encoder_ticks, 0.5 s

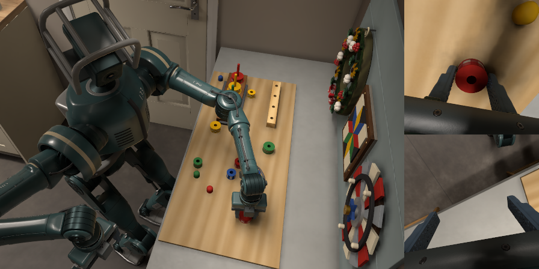R joints 28 106 -9 125 -67 98 -149, 291 -389 240, 0 0 -100, 0 100 0, 110. L joints 83 3 -94 56 87 -83 -12, 552 0 34, 0 1 -100, 91 42 1, 50. Torso joints 345. Base. Camera 660 -532 1121, -30 56 -78, 88 48 0
2372,3250,1940,3472,1284,3159,358,110,2997,2082,974,2685,3035,1107,1915,50,345,0,0,2048

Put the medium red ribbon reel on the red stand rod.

2372,3250,1940,3472,1284,3159,358,110,3008,2092,981,2703,3038,1095,1922,35,345,0,0,2048
